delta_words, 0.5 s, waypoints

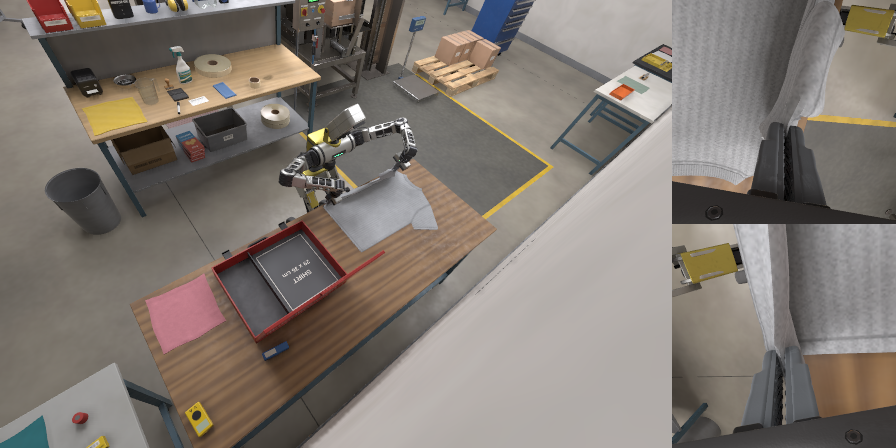R 148 1452 1238, -19 95 24, 58 31 -75, 5. L 574 1366 1494, -18 96 22, -59 -29 76, 3. Base. Camera 1512, 11 80 59, 99 -13 0

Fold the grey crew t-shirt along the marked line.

R right 7 down 10 near 11 tipaway 7 tipleft 6 open 2 L right 27 down 36 near 37 tipaway 5 tipleft 4 close 3 B500500500
